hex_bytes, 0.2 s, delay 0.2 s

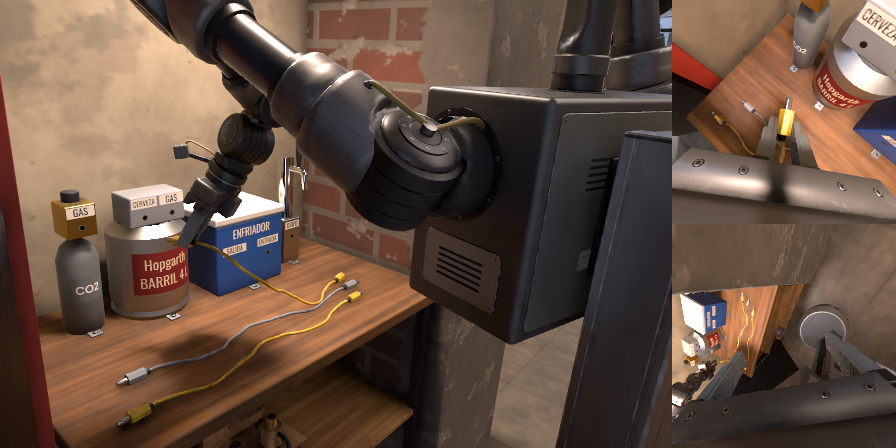R 491 43 1026, -38 92 7, 92 39 -10, 110. L -248 315 853, -50 87 -3, 19 14 97, 18. Camera 534, 1 31 95, 100 -5 0

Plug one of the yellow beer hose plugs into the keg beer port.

80080080080080080000090587087472E860A15FFF
